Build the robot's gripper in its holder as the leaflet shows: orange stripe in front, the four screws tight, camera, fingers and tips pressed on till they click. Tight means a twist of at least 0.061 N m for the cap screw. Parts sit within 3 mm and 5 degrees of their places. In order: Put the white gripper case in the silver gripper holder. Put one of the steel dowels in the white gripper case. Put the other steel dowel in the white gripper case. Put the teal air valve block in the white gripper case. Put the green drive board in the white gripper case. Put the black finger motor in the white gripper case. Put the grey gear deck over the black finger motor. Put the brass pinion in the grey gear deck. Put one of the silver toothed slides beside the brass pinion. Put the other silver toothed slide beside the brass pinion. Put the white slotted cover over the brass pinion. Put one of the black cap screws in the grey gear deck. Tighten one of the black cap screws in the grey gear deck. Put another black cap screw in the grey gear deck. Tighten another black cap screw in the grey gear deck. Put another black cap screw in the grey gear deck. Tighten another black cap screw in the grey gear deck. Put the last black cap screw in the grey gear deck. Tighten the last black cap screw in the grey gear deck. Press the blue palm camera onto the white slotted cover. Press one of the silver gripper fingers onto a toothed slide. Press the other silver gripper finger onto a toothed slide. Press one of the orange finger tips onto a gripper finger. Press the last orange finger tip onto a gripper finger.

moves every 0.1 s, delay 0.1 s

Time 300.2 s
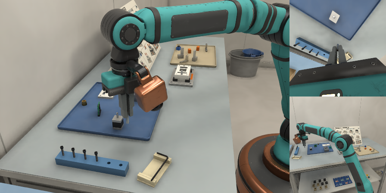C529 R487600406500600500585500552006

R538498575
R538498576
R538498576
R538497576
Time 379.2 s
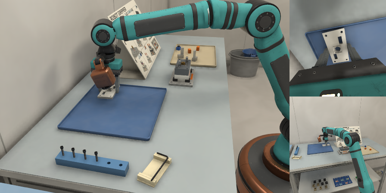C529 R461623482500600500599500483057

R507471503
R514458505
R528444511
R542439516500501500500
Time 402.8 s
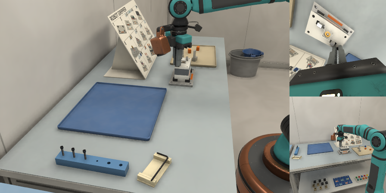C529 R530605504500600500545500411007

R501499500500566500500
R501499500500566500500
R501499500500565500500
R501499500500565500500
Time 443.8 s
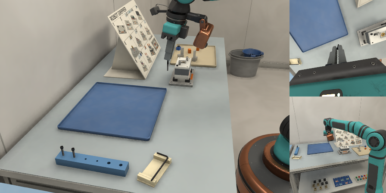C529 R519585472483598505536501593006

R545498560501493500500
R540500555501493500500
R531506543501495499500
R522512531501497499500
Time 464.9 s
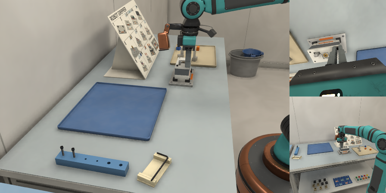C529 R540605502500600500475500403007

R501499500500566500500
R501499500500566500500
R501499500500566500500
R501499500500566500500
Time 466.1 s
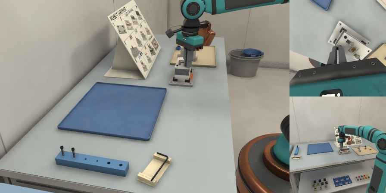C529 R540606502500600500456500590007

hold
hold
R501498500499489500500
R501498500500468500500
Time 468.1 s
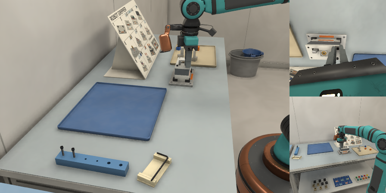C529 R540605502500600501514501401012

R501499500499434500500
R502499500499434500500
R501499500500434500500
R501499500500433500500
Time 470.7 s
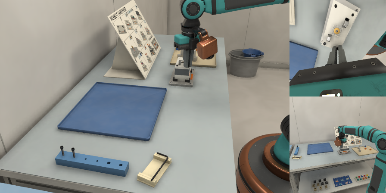C529 R540606502500600500596500529007

R501499500500566501500
R501499500500566501500
R501499500500566501500
R501499500500566500500
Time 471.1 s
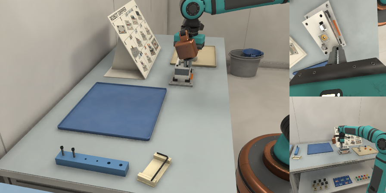C529 R540606502500600500587500451007

R501499500500566500500
R502499500500567500500
R502499500500567501500
R502499500500566501500
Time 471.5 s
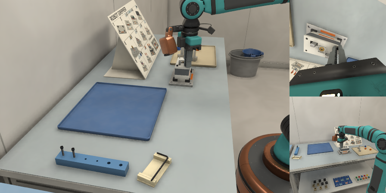C529 R540606502500600500525500403007

R501499500500566500500
R501499500500566500500
R501499500500566500500
R501499500500566500500
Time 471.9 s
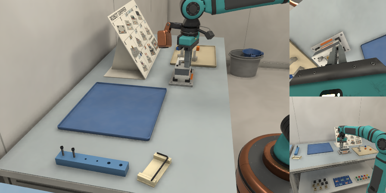C529 R540606502500600500447500415007

R501499500500566500500
R501499500500567500500
R501499500500567500500
R501499500500566500500
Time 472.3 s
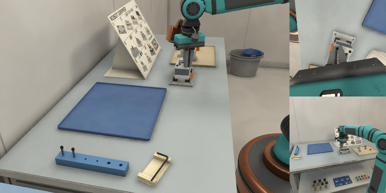C529 R540606502499600500402499480007

R501499500500566500500
R501499500499566500500
R501499500499566500500
R501499500499566500500
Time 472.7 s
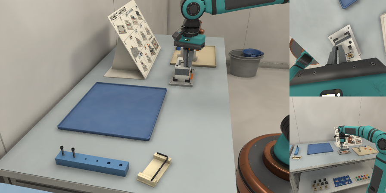C529 R540606502500600500418499558007

R501499500500556500514
R501499500500535500505
hold
hold
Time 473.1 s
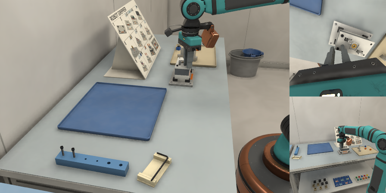C529 R540606502499600500473499596011

R501498500500490500500
R501498500500468500500
R501498500500448500500
R501499500500436500500
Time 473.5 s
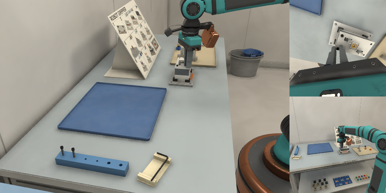C529 R540606502500600500464499593012

R501499500500433500500
R502499500500432500500
R502499500500432500500
R502499500500432500500
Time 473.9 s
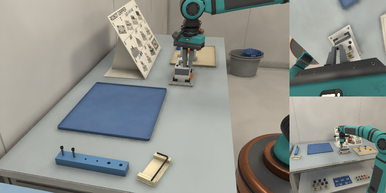C529 R540606502500600500408500540012

R501499500500433501500
R501499500500433501500
R501499500500433501500
R501498500501432500500
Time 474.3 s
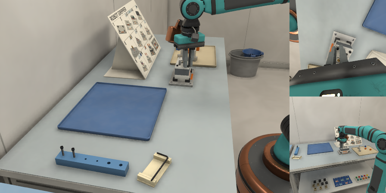C529 R540606502500600500409500459012

R501498500501432500500
R501499500500433500500
R501499500500433500500
R501499501499433500500
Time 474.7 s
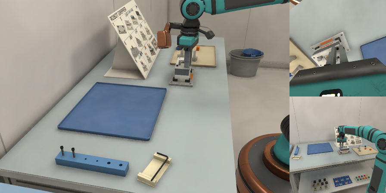C529 R540606502500600501468501405012

R501499500500433500500
R502499500500433500500
R501499500500433500500
R501498500500432500500
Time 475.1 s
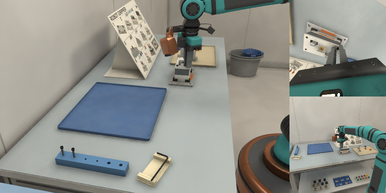C529 R540606502500600500538500408012

R501499501500432500500
R501499500500433500500
R501499500500433500500
R501499500500433499500
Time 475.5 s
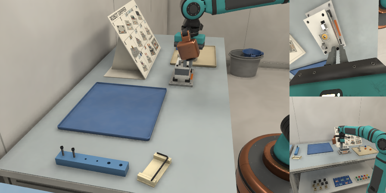C529 R540606502499600501597501475012

R501499500500432499500
R501499500500433499500
R501498500500433500500
R501498500500438500500
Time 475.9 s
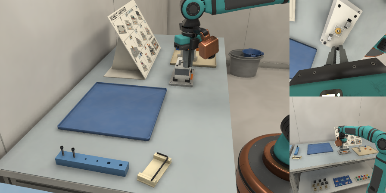C529 R540606502500600500584500554012

R501499500500458500500
R501499500500479500488
hold
hold
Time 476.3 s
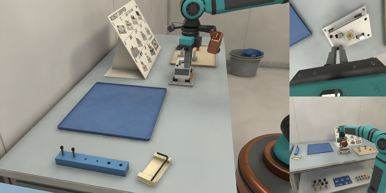C529 R540606502500600500541500591007

hold
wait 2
R501499500500523500500
R501499500500546500500
R501499500500564500500
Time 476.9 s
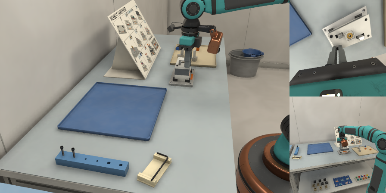C529 R540606502500600500545500589007

R501499500500567500500
R501499500500567500500
R501499500500567500500
R501499500500567501500
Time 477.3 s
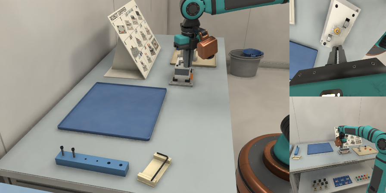C529 R540606502500600500595500531007

R501499500500567501500
R501499500500567501500
R501499500500567501500
R501499500500568501500
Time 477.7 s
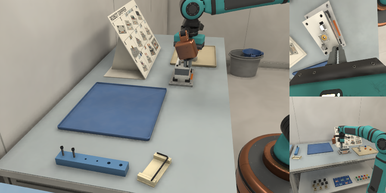C529 R540606502500600500587500451007

R501499500500568501500
R501498500500561501500
R501498500500546501500
R501498500500532501500
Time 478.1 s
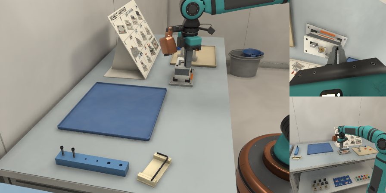C529 R540606502500600500533500406007

R501498500500524500500
R501498500500522500500
R501499500500495500500
hold
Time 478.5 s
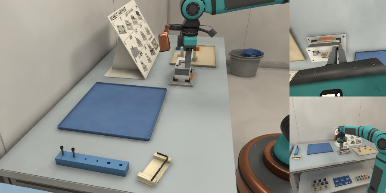C529 R540606502500600500489500401007

hold
hold
hold
R501499500500499500514
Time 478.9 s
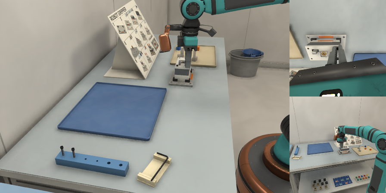C529 R540606502500600500500500400007

R501499500500500500505
hold
hold
R501499500500491500500
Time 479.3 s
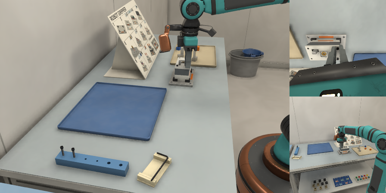C529 R540606502500600500500500400012

R501498500500469500500
R501498500500448500500
R502498500500435500500
R502499500500432500500
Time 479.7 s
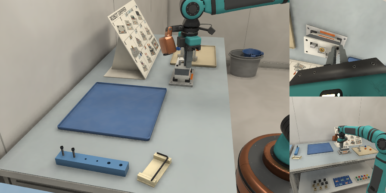C529 R540606502500600500539500408012

R502499500500432500500
R501499501500432500500
R501499501500431500500
R501499501500431500500
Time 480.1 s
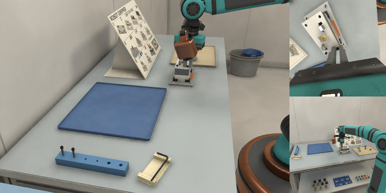C529 R540606502500600500594500467012

R501499500500431500500
R501499500500440500500
R501499500500462500500
R501498500500483500488
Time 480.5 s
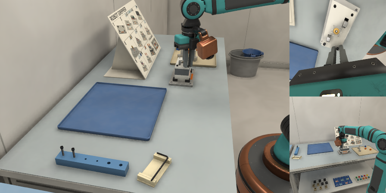C529 R540606502499600500590501544012

hold
hold
hold
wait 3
R501499500500524500500
